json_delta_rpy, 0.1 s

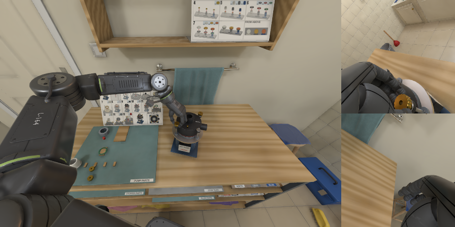R 419 -385 383, 0 0 -100, 100 0 0, 81, tips 13 -10 103, 18 89 104, 3 90 105, -11 90 102, -24 88 86. L 485 110 228, 1 3 -100, 11 99 3, 16, tips 14 -26 104, 19 -56 105, 4 -54 105, -8 -35 48, -18 -35 43. Base. Head 18 42. Camera 132 25 614, 71 23 -67, 31 -95 0

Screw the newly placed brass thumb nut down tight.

{"right": {"position": {"x": 0.5, "y": -0.4, "z": -0.3}}, "left": {"position": {"x": -0.1, "y": -0.4, "z": 0.3}, "rotation": {"roll": -0.1, "pitch": 0.0, "yaw": -2.7}, "grip": 0.01, "thumb": {"thumb_x": -0.7, "thumb_y": 1.5, "thumb_z": 1.0}}}
